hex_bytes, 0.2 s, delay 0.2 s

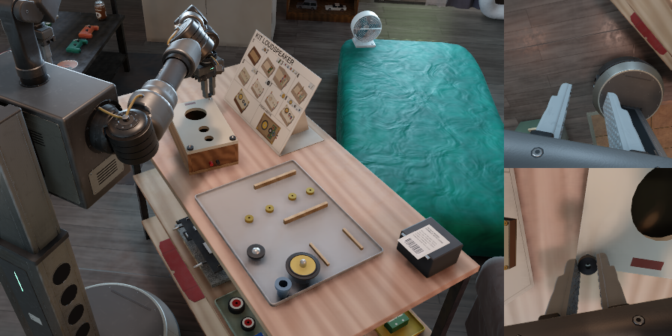R -146 968 1577, 0 100 0, -73 0 -69, 20. L -693 840 1574, 0 100 0, 87 0 -50, 36. Base. Camera 1892, 0 64 77, 100 -1 0

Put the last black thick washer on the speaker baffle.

80480682E800800800E30800800800800800800AB5800800800
